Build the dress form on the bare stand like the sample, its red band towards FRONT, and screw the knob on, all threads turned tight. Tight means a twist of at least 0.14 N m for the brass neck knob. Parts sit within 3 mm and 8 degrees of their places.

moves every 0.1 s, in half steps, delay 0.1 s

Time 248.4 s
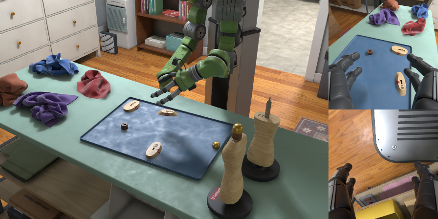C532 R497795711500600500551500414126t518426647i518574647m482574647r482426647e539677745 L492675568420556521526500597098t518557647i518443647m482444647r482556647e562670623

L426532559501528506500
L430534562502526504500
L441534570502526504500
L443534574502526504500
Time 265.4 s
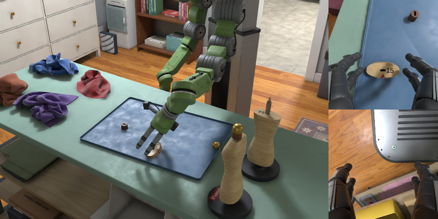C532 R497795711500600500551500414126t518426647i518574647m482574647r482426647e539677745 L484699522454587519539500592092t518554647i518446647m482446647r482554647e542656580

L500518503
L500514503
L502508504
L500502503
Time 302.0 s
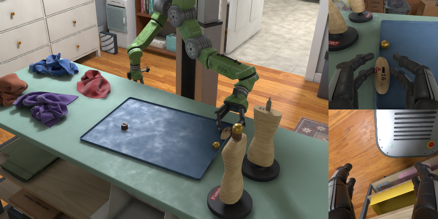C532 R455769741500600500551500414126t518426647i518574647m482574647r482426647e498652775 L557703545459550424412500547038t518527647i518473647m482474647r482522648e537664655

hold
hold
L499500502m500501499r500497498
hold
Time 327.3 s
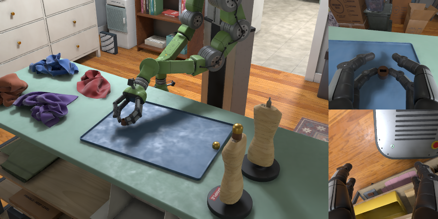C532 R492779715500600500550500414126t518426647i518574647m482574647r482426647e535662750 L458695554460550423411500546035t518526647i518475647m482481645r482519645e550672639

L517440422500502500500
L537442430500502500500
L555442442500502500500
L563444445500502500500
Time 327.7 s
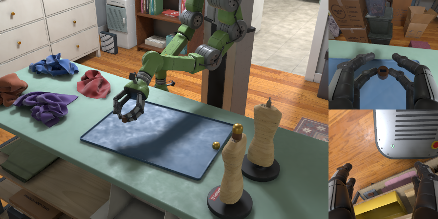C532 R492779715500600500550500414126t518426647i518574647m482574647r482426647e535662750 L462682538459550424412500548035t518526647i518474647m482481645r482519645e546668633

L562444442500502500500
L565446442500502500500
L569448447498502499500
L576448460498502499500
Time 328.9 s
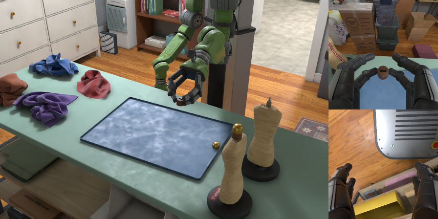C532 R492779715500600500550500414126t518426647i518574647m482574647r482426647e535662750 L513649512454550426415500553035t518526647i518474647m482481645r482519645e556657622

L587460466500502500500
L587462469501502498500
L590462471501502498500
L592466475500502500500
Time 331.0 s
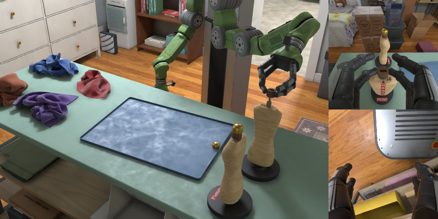C532 R492779715500600500550500414126t518426647i518574647m482574647r482426647e535662750 L577633495449550430420500559035t518526647i518474647m482481645r482519645e582639600

L499504502
L500504503
L500504503
hold
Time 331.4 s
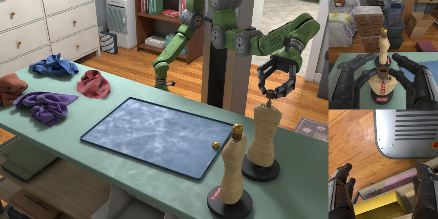C532 R492779715500600500550500414126t518426647i518574647m482574647r482426647e535662750 L577634495448550431420500560035t518526647i518474647m482481645r482519645e582639600

L499502502
hold
hold
hold
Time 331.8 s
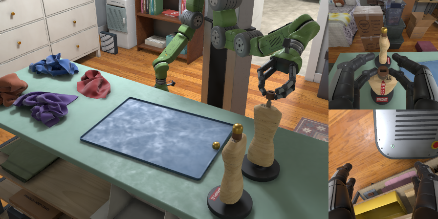C532 R492779715500600500550500414126t518426647i518574647m482574647r482426647e535662750 L577635495448550431420500560035t518526647i518474647m482481645r482519645e582639600

hold
hold
L498496503
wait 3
L499504502
L499508502
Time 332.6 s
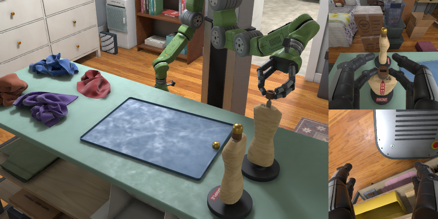C532 R492779715500600500550500414126t518426647i518574647m482574647r482426647e535662750 L577634495448550431420500560035t518526647i518474647m482481645r482519645e582639600

L499512502
L499514502500498500500
L499514502
L498514503
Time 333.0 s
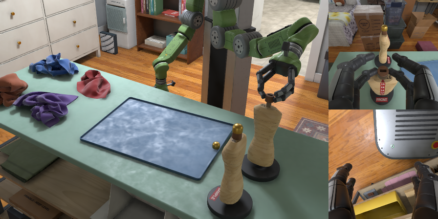C532 R492779715500600500550500414126t518426647i518574647m482574647r482426647e535662750 L577638495449550430420500559035t518526647i518474647m482481645r482519645e581641601

L499518504
L500520503
L499514502
L499506502
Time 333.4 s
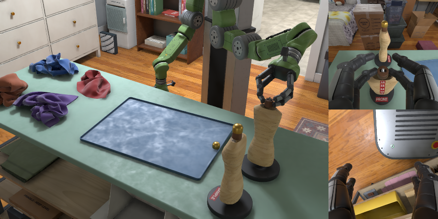C532 R492779715500600500550500414126t518426647i518574647m482574647r482426647e535662750 L577642495449550430420500559035t518526647i518474647m482481645r482518645e581643602

L499502502
L499502502
hold
hold
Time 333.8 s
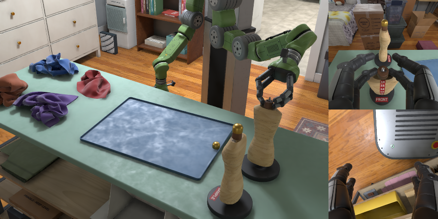C532 R492779715500600500550500414126t518426647i518574647m482574647r482426647e535662750 L577643495449550430420500559035t518526647i518474647m482481645r482518645e581644603

hold
Lm500505499r500495499
Lm500501500r500499500
Lt500501500i500499500m500499500r500501500
Lt500502500i500498500m500498500r500502500
Lt500503500i500497500m500498500r500502500
Lt500504500i500496500m500497500r500503500
Lt500502500i500498500m500495500r500505500
Lm500494501r500506501
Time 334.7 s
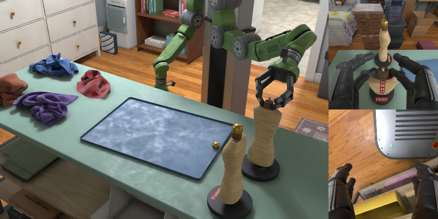C532 R492779715500600500550500414126t518426647i518574647m482574647r482426647e535662750 L577643495449550430420500559041t518529647i518472647m482478645r482521645e581644603

Lt500499500r500505501
Lm500497501
L500496503
L502496507m500499500r500501500
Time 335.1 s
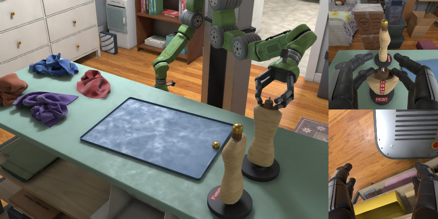C532 R492779715500600500550500414126t518426647i518574647m482574647r482426647e535662750 L577643495449550430420500559042t518529647i518471647m482473646r482527646e581644603

L507494513m500499500r500501500
L514490521r500501500
L519482540500502500500
L524474564501504498500
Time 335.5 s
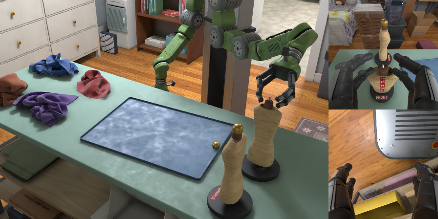C532 R492779715500600500550500414126t518426647i518574647m482574647r482426647e535662750 L579642497449550430419500559042t518529647i518471647m482472647r482528646e581644604

L507484576505508496500
L469506572510516493500e489512524
L442526562514526488500e482516514
L435540551518532483500e484510498
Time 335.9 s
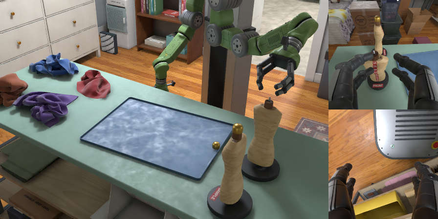C532 R492779715500600500550500414126t518426647i518574647m482574647r482426647e536663750 L579639512446554435423500564042t518529647i518471647m482472647r482528646e580645611

Re497496498 L443546542519536482500e486502489
L452548533519538479500
L458548528517538478500
L463548525514536478500
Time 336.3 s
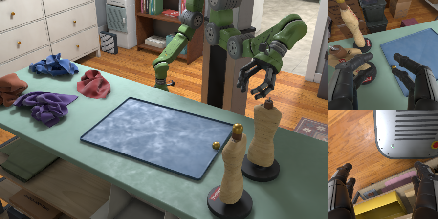C532 R492779715500600500550500414126t518426647i518574647m482574647r482426647e535662750 L567650522441569457441501581042t518529647i518471647m482472647r482528646e577646610

L469548521513536477500
L472548516512536474500
L476548512510536475500
L480548510508536473500
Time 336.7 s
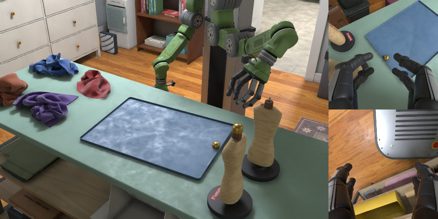C532 R492779715500600500550500414126t518426647i518574647m482574647r482426647e535662750 L560661527446582480466500594042t518529647i518471647m482472647r482528646e573642606

L481548508505534474500
Re500502500 L482548504502534474500e477496484
L483548499501534473500e477498484
L484548498501534473500e474504485
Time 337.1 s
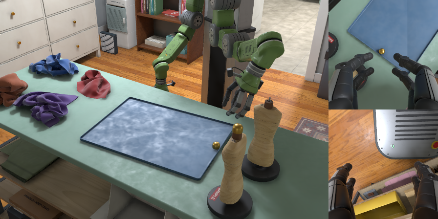C532 R492779715500600500550500414126t518426647i518574647m482574647r482426647e535663750 L556673529460592497492500600042t518529647i518471647m482472647r482528646e569641602

L482550497498534473500e474510488
L482548494495534474500e472514491
L482550491494534472500e470520492
Re497496498 L480548487492534474500e471528495
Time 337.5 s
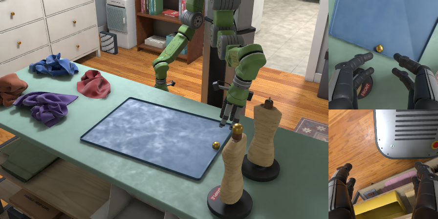C532 R492779715500600500550500414126t518426647i518574647m482574647r482426647e536663750 L553684528480598504519500598042t518529647i518471647m482472647r482528646e563643599

L481546488491532478500
L485540491491524483500
L489532494493516490500
L494522498496508495500
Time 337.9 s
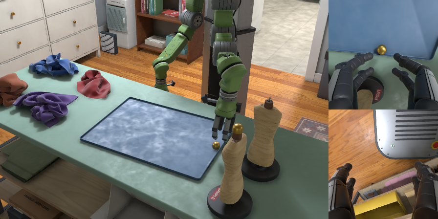C532 R492779715500600500550500414126t518426647i518574647m482574647r482426647e535663750 L550695525498600502541499591042t518529647i518471647m482472647r482528646e557650598

L499514502
hold
hold
hold
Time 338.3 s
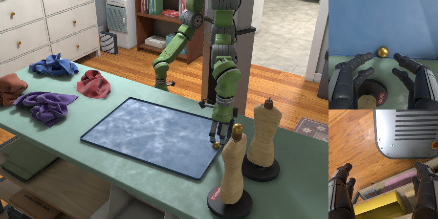C532 R492779715500600500550500414126t518426647i518574647m482574647r482426647e535663750 L549699524500600501544499590042t518529647i518471647m482472647r482528646e557653599

L500510500t500497499i500503499m500503499r500498499
L501524498498500499500t500494498i500508498m500508498r500492498
L502528501t500498500i500502500m500502500r500499500
L500526503t500501501m500499501r500501501
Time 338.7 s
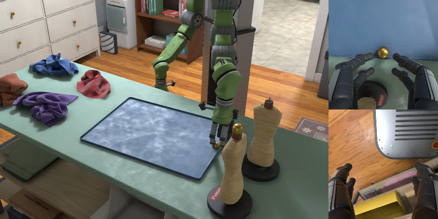C532 R492779715500600500550500414126t518426647i518574647m482574647r482426647e535663750 L549701524500600500544500590036t518526646i518474646m482474646r482526646e557654599

L499518502
L500512503t500501500
L502508501m500499500
hold
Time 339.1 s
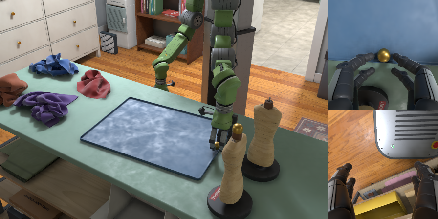C532 R492779715500600500550500414126t518426647i518574647m482574647r482426647e535663750 L549706524501600500544500590037t518527647i518474646m482474647r482527646e557656599

L499500502
hold
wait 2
Lt500495500i500505500m500505500r500495500
Lt500490500i500510500m500510500r500490500
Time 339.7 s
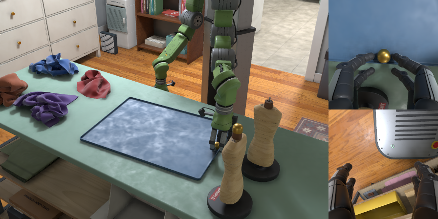C532 R492779715500600500550500414126t518426647i518574647m482574647r482426647e535663750 L549707524500600500544500590037t518527646i518474646m482473647r482527646e557657599

Lt500493498i500510497m500510497r500490497
Lt500485494i500522491m500522491r500478491
Lt500477489i500533483m500531484r500469484
Lt500475488i500534482m500528485r500472485
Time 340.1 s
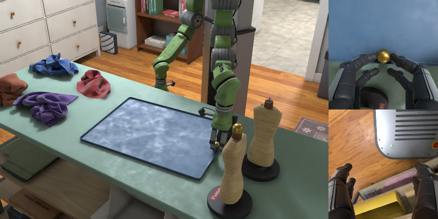C532 R492779715500600500550500414126t518426647i518574647m482574647r482426647e535663750 L549707524500600500544500590023t518520646i518481645m482486643r482514643e557657600

Lt500474488i500535482m500520489r500480489
Li500534483m500520490r500480490
Lt500475489m500519490r500481490
Lt500477489i500534483m500518490r500482490
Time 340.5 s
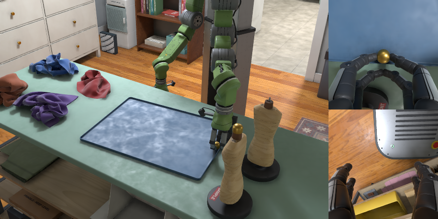C532 R492779715500600500550500414126t518426647i518574647m482574647r482426647e535663750 L549707524501600500544500590020t518518645i518482645m482495640r482505640e557657600

Lt500479491i500532484m500517491r500483491
R499498502 L500496503t500481492i500530486m500514493r500486493
R499490502e500490500 L500488503i500529487r500487493e500492500
R502480501e498478499 L500478503t500482493i500528488m500513494r500487494e500480500
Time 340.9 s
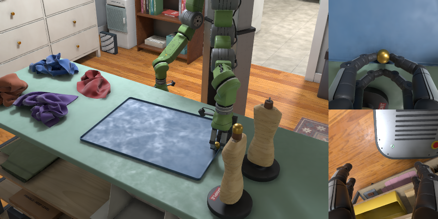C532 R492779715500600500550500414126t518426647i518574647m482574647r482426647e535663750 L549707524501600500544500590021t518518645i518481645m482495641r482505641e557657600

R502470501e497468500 L502466501i500527488m500512494r500488494e500470500
R500462503e502464501 L500458503t500483493i500526489m500511495r500489495e500462500
R499452502e508462506 L499448502i500524490m500510495r500490495e500454500
R502448501e511464509 L499446502t501484494i500523491m500509496r500491496e500452497
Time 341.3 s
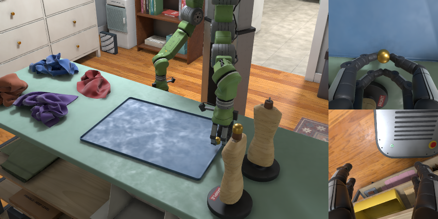C532 R492772715500600500550500414126t518426647i518574647m482574647r482426647e536656750 L549700524501600500544500590021t518519646i518482646m482495641r482506641e557651600

R502454501e506462505 L500452503e501456498
R499460502e500460500 L500456503i500522491m500508496r500492496e500460500
R499460502e500460500 L500458503t500485494e500460500
R500462503e498460499 L500460503e500460500
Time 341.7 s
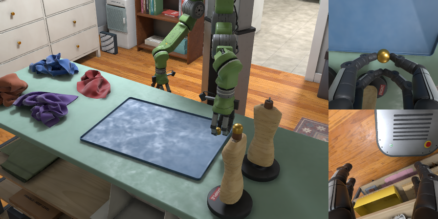C532 R492762715500600500550500414126t518426647i518574647m482574647r482426647e537648751 L549690524500600500544500590021t519519646i518482646m482494642r482506642e557641599

R500460503e498460499 L500458503t500486495i500521492m500507497r500493497e500460500
R500458500e502460501 L502454501i500520492m500506497r500494497e501458498
R502460501e500460500 L502456501e500460500
R500460503e500460500 L500458503i500519492e500460500
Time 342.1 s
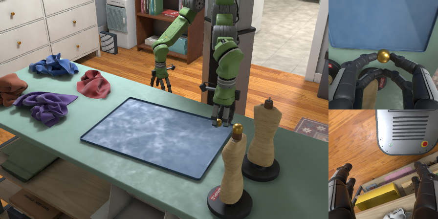C532 R492753715500600500550500414126t518426647i518574647m482574647r482426647e537639751 L549681524501600500544500590022t519519646i518482646m482494642r482506642e557632599

R499458502e500460500 L499456502t500487495i500518493m500505498r500495498e500458500
R499462502e498460499 L499460502e500460500
R499462502e497460498 L500460503e500460500
R502458501e500460500 L500456503m500504498r500496498e500458500
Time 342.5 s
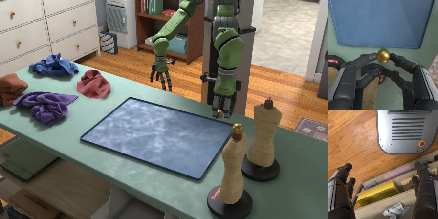C532 R492744715500600500550500414126t518426647i518574647m482574647r482426647e537630751 L549672524500600500544500590022t519519646i518482646m482494642r482506642e557623599

R502460501e500460500 L500458503i500517494e500460500
R500462503e498460499 L500458503e500460500
R499460502e500460500 L500456503e500458500
R499458502e500458500 L500456503e500458500
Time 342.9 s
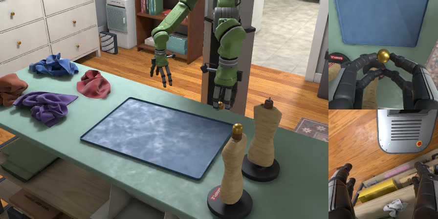C532 R492735715500600500550500414126t518426647i518574647m482574647r482426647e537621751 L549663524501600500544500590022t519519646i518481646m482494642r482506642e557614599

R500462503e497458498 L500462503t500488496r500497499e500462500
R500470503e489456491 L499468502e500464500
R500480503e490468493 L499476502i500517494m500503499e500474500
R500490500e497486498 Lt500489496i500516494
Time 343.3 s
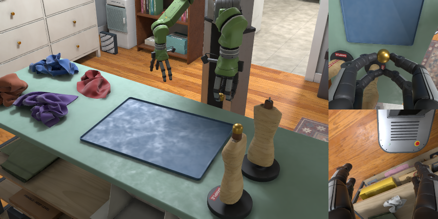C532 R492727715500600500550500414126t518426647i518574647m482574647r482426647e536611750 L549655524501600500544500590022t519519646i518481646m482494642r482507642e557605599

Lm500502499r500498499
Lt500490496i500515495
Lm500502499
hold
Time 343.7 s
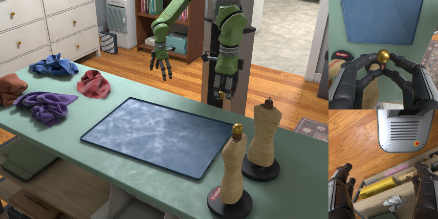C532 R492726715500600500550500414126t518426647i518574647m482574647r482426647e535609750 L549654524501600500544500590022t519519646i518481646m482493642r482507642e557604599

L500496503500498500500
L502494501500494500500t500489496
L504490498500486500500
L505486494500476500500
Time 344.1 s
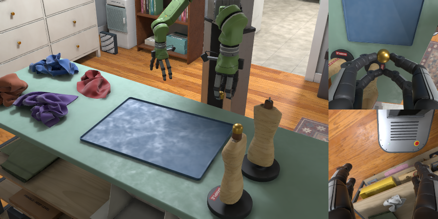C532 R492726715500600500550500414126t518426647i518574647m482574647r482426647e535609750 L549653523501600500541500591022t519519646i518481646m482493642r482507642e557604599

L507482490500468500500
L510480487500464500500
L510480487500462500500
L510482487499462502500
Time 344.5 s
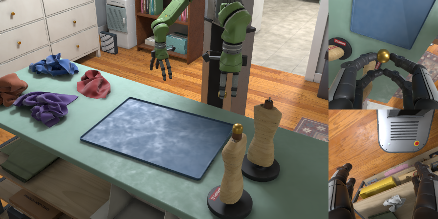C532 R492726715500600500550500414126t518426647i518574647m482574647r482426647e535609750 L551650521501600501517499598022t519519646i518481646m482493642r482507642e557600597

L511480489497464500500
L513482490500464500500
L511482489500462500500
L513482487500462500500
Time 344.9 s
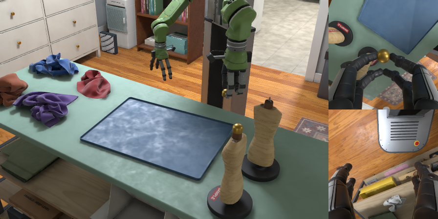C532 R492726715500600500550500414126t518426647i518574647m482574647r482426647e535609750 L554647517500600500489500599022t519519646i518481646m482493642r482507642e558596594

L513482487500462500500
L511482489498464499500
L513484490498464499500
L514486488500462500500
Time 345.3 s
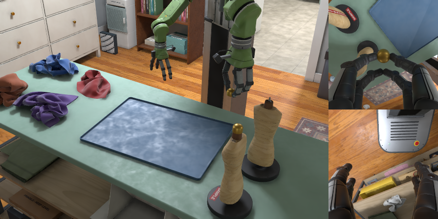C532 R492726715500600500550500414126t518426647i518574647m482574647r482426647e535609750 L556644514501600500461500592022t519519646i518481646m482493642r482507642e559592591

L514484488500462500500
L516484489500464500500
L516484489497464500500e507490488
L515486491497462500500e507492488
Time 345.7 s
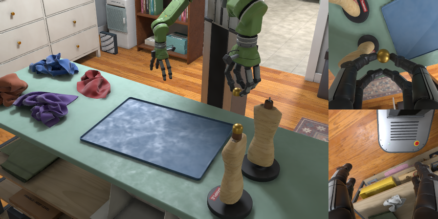C532 R492726715500600500550500414126t518426647i518574647m482574647r482426647e535609750 L559641511500600501436500577022t519519646i518481646m482493642r482507642e560587588

L515486491500462500500e507486488
L516484489500462500500
L516488489500464500500
L515488491500464500500
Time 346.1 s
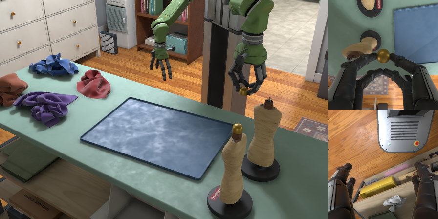C532 R492726715500600500550500414126t518426647i518574647m482574647r482426647e535609750 L563639508500600501417500555022t519519646i518481646m482493642r482507642e562584585

L516486492498462499500
L518488493498462499500e507494490
L517488491497464500500e510498487
L516488492499464502500e510494487
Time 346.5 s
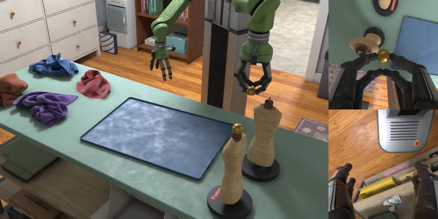C532 R492726715500600500550500414126t518426647i518574647m482574647r482426647e535610750 L566637506500600500404500529022t519519646i518481646m482493642r482507642e563581583

L516488492500462500500e507488488
L518492493500462500500e507494488
L518490493498464499500e509498489
L516490495498464499500e507494490
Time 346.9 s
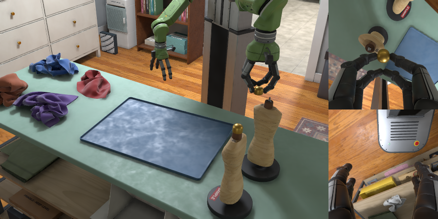C532 R492726715500600500550500414126t518426647i518574647m482574647r482426647e536610750 L570635503500600500400500501022t519519646i518481646m482493642r482507642e565580580

L516492495500462500500e507488490
L516494495500464500500e509488492
L516494495498464499500e509494492
L514496498498468499500e508504493
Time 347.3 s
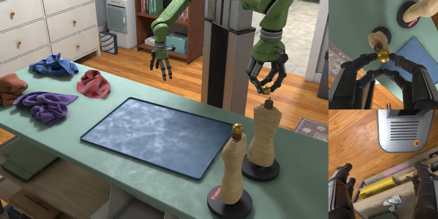C532 R492726715500600500550500414126t518426647i518574647m482574647r482426647e536610750 L574634501500600500404500473022t519519646i518481646m482493642r482507642e567578578

Re497496498 L510500500500476500500e506508495
L506506499500486500500
L504514501500492500500
L500512503
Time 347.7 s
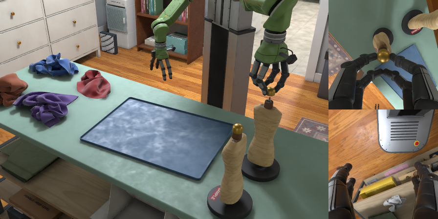C532 R492726715500600500550500414126t518426647i518574647m482574647r482426647e535609750 L576635500500600501409500458022t519519646i518481646m482493642r482507642e568578577

hold
Lt500490496i501516494
L500496503
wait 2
L502498504
Lt500489496i501516494m500503499r500497499
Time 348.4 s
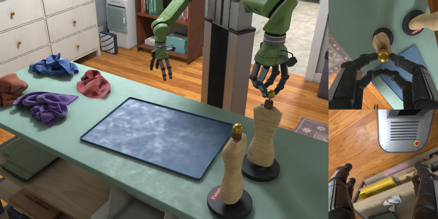C532 R492726715500600500550500414126t518426647i518574647m482574647r482426647e535609750 L576636500500600501410500457022t519519646i518481646m482493642r482507642e568579577

L502500504i501517494
Li501517494
L500502503i501516494m500503498r500497498
L500502503
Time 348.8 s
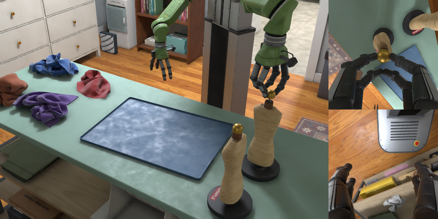C532 R492726715500600500550500414126t518426647i518574647m482574647r482426647e535609750 L576637501500600501410500457022t519519646i518481646m482493642r482507642e568580577

Li501516494
L499500504i501517494
Lt500488495i501518493m500504498r500496498
Li501518493m500505498r500495498
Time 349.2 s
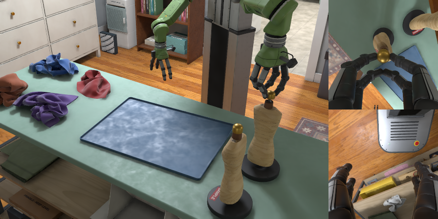C532 R492726715500600500550500414126t518426647i518574647m482574647r482426647e535609750 L576638501500600501410500457022t519519646i518481646m482494642r482506642e568580577

L500498503t500487495i501518493
Li501519492
Li501519492m500505498r500495498
Li501519492
